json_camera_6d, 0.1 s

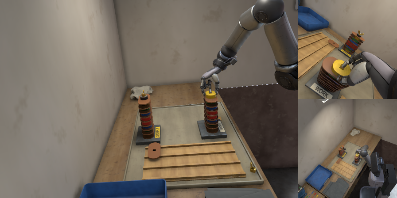R 268 -28 1115, 9 99 7, -99 8 10, 24, tips 12 13 104, 12 63 105, 5 38 53, -8 36 47. Base. Camera 622, -11 -92 -38
{"arm": {"position": [0.268, -0.028, 1.115], "rotation": [-0.097, 0.082, -0.992, -0.991, 0.083, 0.104], "gripper": 0.024, "thumb": [0.012, 0.013, 0.104], "index": [0.012, 0.063, 0.105], "middle": [0.005, 0.038, 0.053], "ring": [-0.008, 0.036, 0.047]}, "base": [0.000, 0.000, 0.000]}

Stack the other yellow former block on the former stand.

{"arm": {"position": [0.269, -0.025, 1.116], "rotation": [-0.098, 0.082, -0.992, -0.991, 0.083, 0.104], "gripper": 0.010, "thumb": [0.013, 0.025, 0.102], "index": [0.014, 0.051, 0.103], "middle": [0.005, 0.038, 0.053], "ring": [-0.008, 0.036, 0.047]}, "base": [0.000, 0.000, 0.000]}
